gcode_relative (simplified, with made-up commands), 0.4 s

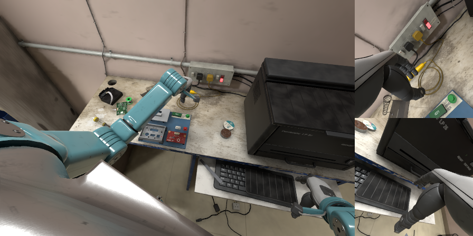R 412 -232 68, 0 0 -100, 100 0 0, 96, tips 15 -12 123, 21 106 124, 4 106 125. L 580 277 97, 10 7 -99, -97 -21 -11, 36, tips 16 -22 124, 21 -72 125, 4 -74 125. Base. Head 31 53. Camera 123 38 626, 51 31 -80, 52 -85 0

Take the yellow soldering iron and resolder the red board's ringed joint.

T2 G91 G1 X55.6 Y48.2 Z-14.0 A0.5 B-1.2 C3.0 S42.1
T2 M100 (thumb) -0.6 9.5 1.4
T2 M100 (index) 0.0 -6.9 1.6
T2 M100 (middle) 0.0 -3.4 0.6
